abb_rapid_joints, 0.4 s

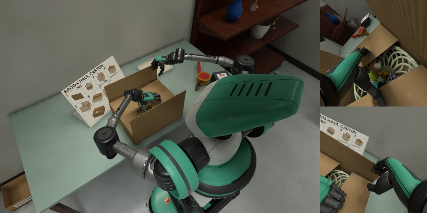R joints 90 48 -86 96 61 -54 55, 606 -131 288, 12 21 -97, 99 8 14, 40, tips 15 19 124, 21 75 126, 4 74 125, -12 75 122, -28 77 109. L joints 79 29 -92 79 106 -50 -52, 507 -2 126, 6 0 -100, 0 100 0, 96, tips 15 36 106, 21 -130 107, 4 -131 108, -13 -131 105, -30 -124 85. Torso joints 331. Base. Camera -131 365 1104, 49 -35 -80, -57 -82 1
T_ROB_R: MoveAbsJ [90.1,48.1,-85.8,96.2,61.2,-53.6,55.3], vmax, fine, tool0;
T_ROB_R: g_MoveTo 40.2;
T_ROB_R: Set_thumb [14.5,19.3,124.1];
T_ROB_R: Set_index [21.5,74.6,125.6];
T_ROB_R: Set_middle [4.2,74.4,125.2];
T_ROB_R: Set_ring [-12.4,75.0,122.0];
T_ROB_R: Set_little [-27.9,76.7,109.3];
T_ROB_L: MoveAbsJ [79.0,28.6,-92.3,78.6,105.9,-49.8,-51.5], vmax, fine, tool0;
T_ROB_L: g_MoveTo 96.0;
T_ROB_L: Set_thumb [15.4,36.4,106.2];
T_ROB_L: Set_index [21.4,-130.0,107.0];
T_ROB_L: Set_middle [3.8,-130.7,108.1];
T_ROB_L: Set_ring [-12.5,-130.7,104.5];
T_ROB_L: Set_little [-30.1,-123.6,85.2];
Set_torso [330.8];
Set_base [0.0,0.0,0.0];

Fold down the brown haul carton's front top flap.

T_ROB_R: MoveAbsJ [91.0,37.3,-85.4,83.5,51.1,-53.6,59.1], vmax, fine, tool0;
T_ROB_R: g_MoveTo 42.7;
T_ROB_R: Set_thumb [14.7,18.3,124.1];
T_ROB_R: Set_index [21.5,75.7,125.6];
T_ROB_R: Set_middle [3.7,76.0,125.2];
T_ROB_R: Set_ring [-12.1,75.2,122.0];
T_ROB_R: Set_little [-27.9,78.5,109.3];
T_ROB_L: MoveAbsJ [78.9,28.3,-92.3,78.1,105.9,-50.0,-51.8], vmax, fine, tool0;
T_ROB_L: Set_thumb [14.9,35.0,108.2];
T_ROB_L: Set_index [21.3,-130.3,107.0];
T_ROB_L: Set_middle [4.9,-129.7,108.1];
T_ROB_L: Set_little [-30.4,-124.7,83.4];
Set_base [0.0,0.1,0.0];
